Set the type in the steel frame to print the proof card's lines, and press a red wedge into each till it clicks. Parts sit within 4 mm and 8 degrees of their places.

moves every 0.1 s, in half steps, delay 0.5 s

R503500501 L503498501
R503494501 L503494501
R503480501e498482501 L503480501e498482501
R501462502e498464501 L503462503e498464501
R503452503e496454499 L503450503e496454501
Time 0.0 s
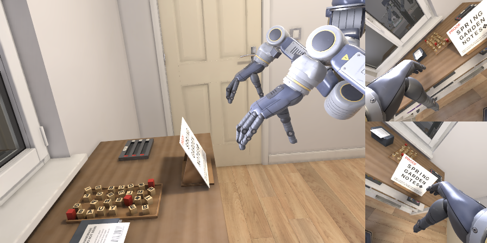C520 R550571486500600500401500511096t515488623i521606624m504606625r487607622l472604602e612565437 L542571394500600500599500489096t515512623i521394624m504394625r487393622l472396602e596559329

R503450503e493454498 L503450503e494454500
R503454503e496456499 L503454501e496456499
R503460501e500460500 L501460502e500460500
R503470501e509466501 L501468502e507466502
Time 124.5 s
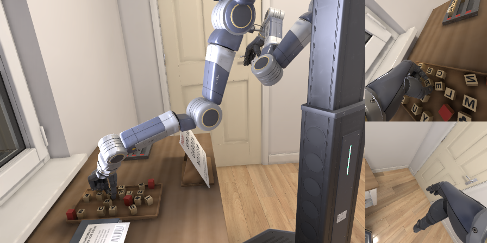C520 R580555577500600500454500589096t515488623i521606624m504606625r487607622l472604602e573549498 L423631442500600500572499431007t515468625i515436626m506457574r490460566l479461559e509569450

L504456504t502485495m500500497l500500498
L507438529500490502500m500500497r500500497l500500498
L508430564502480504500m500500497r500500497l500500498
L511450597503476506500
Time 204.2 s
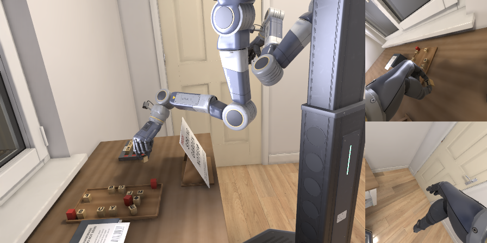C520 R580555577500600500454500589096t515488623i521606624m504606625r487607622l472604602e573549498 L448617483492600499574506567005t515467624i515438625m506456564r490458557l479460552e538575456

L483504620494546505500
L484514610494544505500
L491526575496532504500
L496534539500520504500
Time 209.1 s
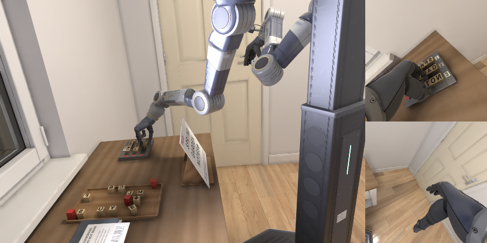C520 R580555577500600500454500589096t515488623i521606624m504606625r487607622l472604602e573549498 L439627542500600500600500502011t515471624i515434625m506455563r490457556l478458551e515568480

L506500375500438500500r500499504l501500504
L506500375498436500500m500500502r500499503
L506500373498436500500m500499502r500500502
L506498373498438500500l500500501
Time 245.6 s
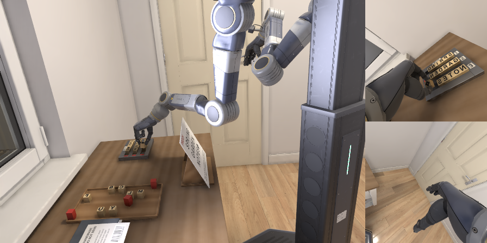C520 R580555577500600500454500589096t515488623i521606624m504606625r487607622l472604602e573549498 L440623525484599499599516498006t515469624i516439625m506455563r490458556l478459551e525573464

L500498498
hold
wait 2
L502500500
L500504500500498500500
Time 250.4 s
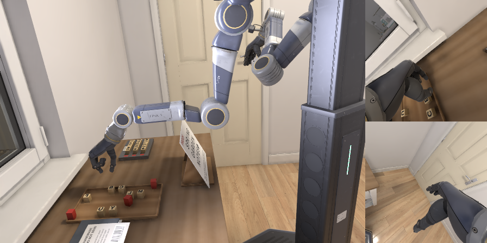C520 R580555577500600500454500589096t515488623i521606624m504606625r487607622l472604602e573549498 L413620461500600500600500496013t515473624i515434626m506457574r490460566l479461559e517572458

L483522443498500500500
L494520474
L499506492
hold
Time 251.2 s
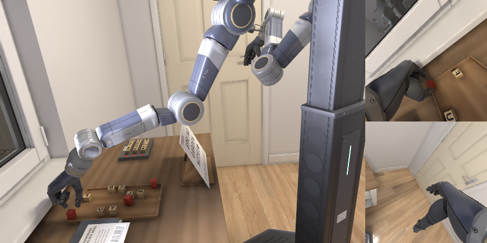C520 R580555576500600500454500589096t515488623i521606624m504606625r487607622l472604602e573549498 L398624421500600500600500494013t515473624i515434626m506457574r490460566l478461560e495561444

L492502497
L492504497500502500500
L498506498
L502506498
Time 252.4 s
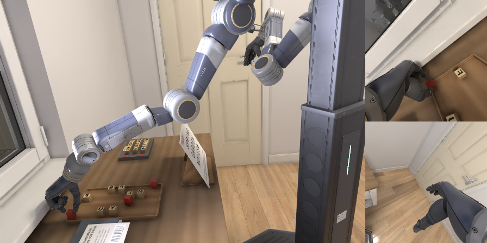C520 R580555577500600500454500589096t515488623i521606624m504606625r487607622l472604602e573549498 L396628420500600500600500493013t515473624i515434626m506457574r490460566l478461560e492558443

Li500503500
Lt500496501i501506500
Li501506500
Lt500496500i500505499
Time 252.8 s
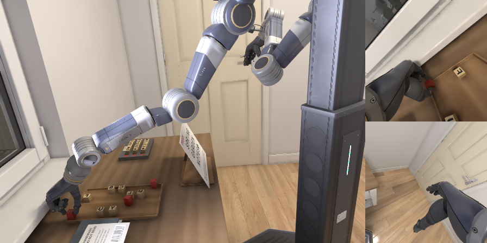C520 R580555577500600500454500589096t515488623i521606624m504606625r487607622l472604602e573549498 L396629420500600500600500493013t515473624i515434626m506457574r490460566l478461560e492558443

Lt500498499i500503499
Lt501491497i502510497m500500499r500500499l501500499
Lt502484495i503516495m500500497r500500497l501500497
Lt502481494i503519493
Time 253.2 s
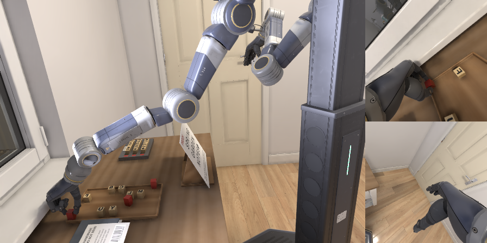C520 R580555577500600500454500589096t515488623i521606624m504606625r487607622l472604602e573549498 L396629420500600500600500493009t515472624i515438626m506457574r490460566l478461560e492558443

Lm500500497r500500497l501500497
L502482500m500500497r500500497l501499497
L502460500m500500497
L508440519500500502500m500500497r500500497l500500498
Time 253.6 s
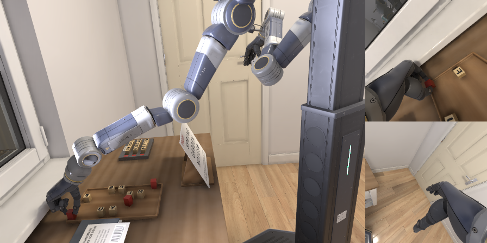C520 R580555577500600500454500589096t515488623i521606624m504606625r487607622l472604602e573549498 L396629420500600500600500493006t515470624i516440625m506457573r490460564l479461558e492558443

L514428547500498504500m500500497l500500498
L523442578500498504500m500500497r499499497l500500498
L530468606500500504500
L533490619500500504500m500500497l500499499
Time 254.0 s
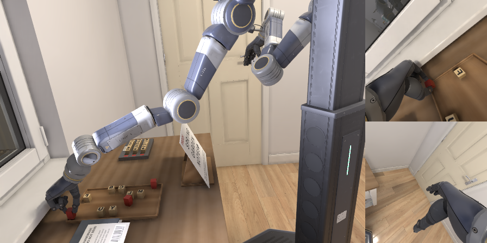C520 R580555577500600500454500589096t515488623i521606624m504606625r487607622l472604602e573549498 L396625420500600500600500493006t515470624i516441625m506457569r491460561l480460555e493559443

L531496622501498506500
L531498622m500499498r500499499l500499499
L533500621502500504500
L533500621501500506500
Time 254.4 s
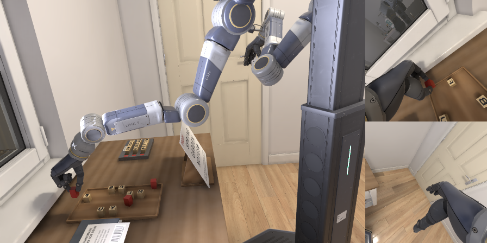C520 R580555577500600500454500589096t515488623i521606624m504606625r487607622l472604602e573549498 L400614436497600499600503494006t515470624i516441625m507456566r490459558l479460552e503566451

L533498621501500506500r500498499l500499499
L533498621502500504500
L533498619502498504500
L533500621500498504500
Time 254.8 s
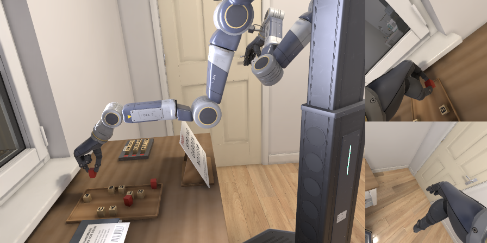C520 R580555577500600500454500589096t515488623i521606624m504606625r487607622l472604602e573549498 L406614460494600499600506495006t515470624i516440625m507456563r490459557l478459551e511570457

L533498621501498506500
L533504615e486494517
L530514608500500504500
L521524578500500504500
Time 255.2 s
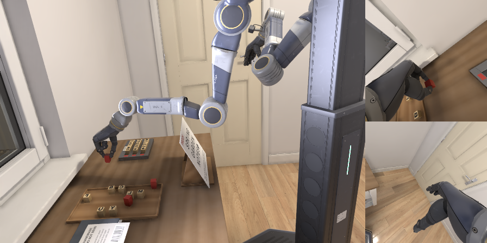C520 R580555577500600500454500589096t515488623i521606624m504606625r487607622l472604602e573549498 L413614490489599500599511496006t515470624i516440625m507455563r490457556l478458550e519572462

L514534543
L507526515502500502500
L504510502
hold
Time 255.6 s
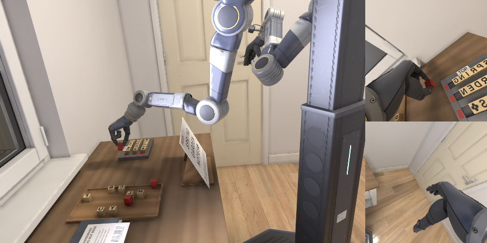C520 R580555577500600500454500589096t515488623i521606624m504606625r487607622l472604602e574549498 L419615512486599500599513497006t515470624i516440625m507455563r490457556l478458550e517572465

L502498498
hold
L502502500
L500506500
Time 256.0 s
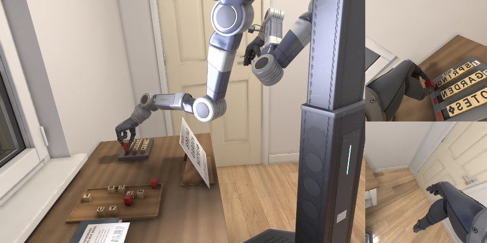C520 R580555577500600500454500589096t515488623i521606624m504606625r487607622l472604602e574549498 L421621521485599500599515497006t515470624i516440625m507455563r490457556l478458550e515571469

L500508498
L500506500
L500508502
L503506506
L502508504
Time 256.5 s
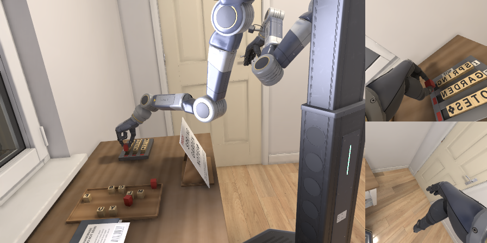C520 R580555577500600500454500589096t515488623i521606624m504606625r487607622l472604602e574549498 L421621521485599500599515497006t515470624i516440625m507455563r490457556l478458550e515571469

L502508502
L502508500
L504504500
L506502499500498500500
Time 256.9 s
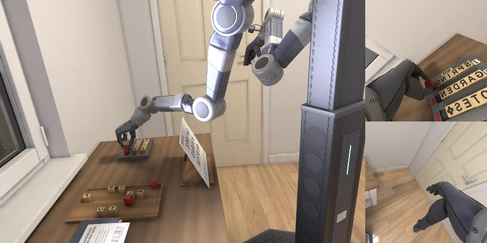C520 R580555577500600500454500589096t515488623i521606624m504606625r487607622l472604602e574549498 L421624521485599500599515497006t515470624i516440625m507455563r490457556l478458550e515570469

L504502498499498492500
L496504498501500484500
L492504499500500480500
L492506499498500480500
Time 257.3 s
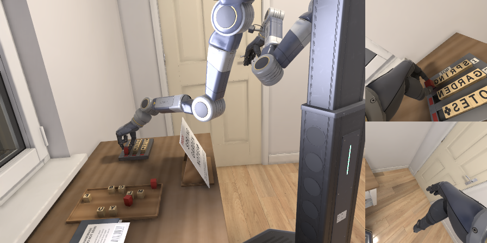C520 R580555577500600500454500589096t515488623i521606624m504606625r487607622l472604602e574549498 L421626522485599500599515497006t515470624i516440625m507455563r490457556l478458550e514570469

L496506498499500488500
L500506496
L502510496
L502514498
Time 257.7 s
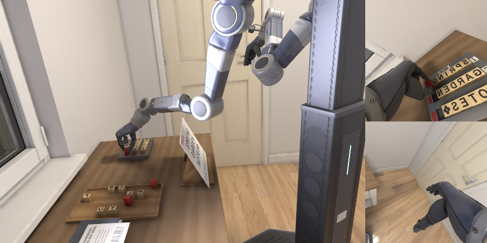C520 R580555577500600500454500589096t515488623i521606624m504606625r487607622l472604602e574549498 L421627522491600500600509498006t515470624i516440625m507455563r490457556l478458550e512569471

L504518498500500498500
L504520498
L504520496
L504520496
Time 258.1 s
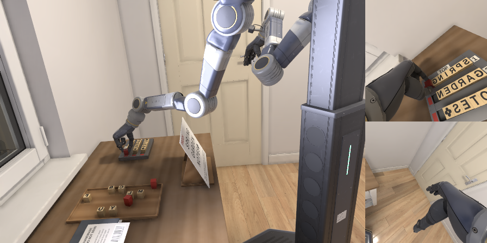C520 R580555577500600500454500589096t515488623i521606624m504606625r487607622l472604602e574549498 L419628522500600500600500497006t515470624i516441625m507455563r490457556l478458550e508567473

L506516495
L506510495
L506504497
L506500497
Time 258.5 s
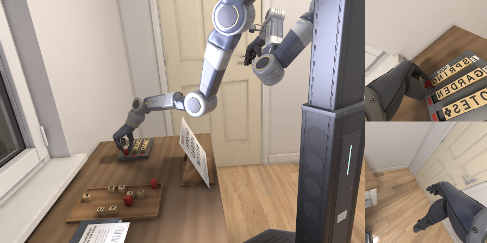C520 R580555576500600500454500589096t515488623i521606624m504606625r487607622l472604602e574549498 L419629522500600500600500497007t515470624i516441625m507455563r490457556l478458550e507567473

L506498499
L506496499
hold
hold
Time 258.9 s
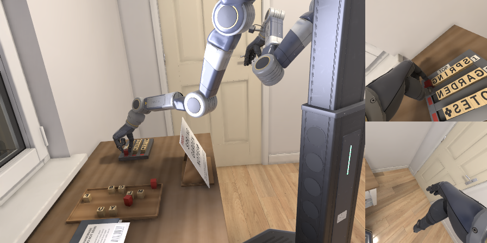C520 R580555577500600500454500589096t515488623i521606624m504606625r487607622l472604602e574549498 L419629522500600500600500497007t515471624i516442625m507455563r490457556l478458550e508567473

Lt501483495i502514495
Lt501493498i501506498
Lt500501500i500499500
Lt500502500i500499500
Lt500503500i500498500
Lt500503500i500498500
Lt500502500
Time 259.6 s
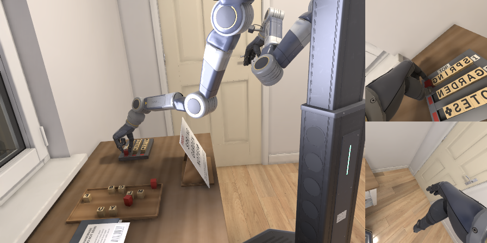C520 R580555577500600500454500589096t515488623i521606624m504606625r487607622l472604602e573549498 L420629521501600499600499498007t515470624i516440625m507455563r490457556l478458550e508567473

Lt501500500
Li500498500m500500502r500501502l500501501
L502482498t500499500m500503504r500504504l501502505
L503464494500502502500i500498500m500501507r500501505l500501504
